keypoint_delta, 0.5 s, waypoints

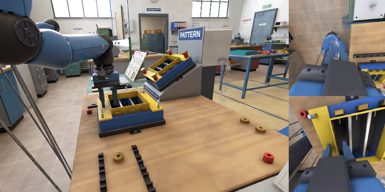R -151 232 580, 1 100 0, 95 -1 30, 38. L -466 139 854, 1 100 1, 100 -1 5, 22. Base. Camera 313, -1 34 94, 100 4 0

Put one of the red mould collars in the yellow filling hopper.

R464458501498499508502499491 L500500500 B500500500
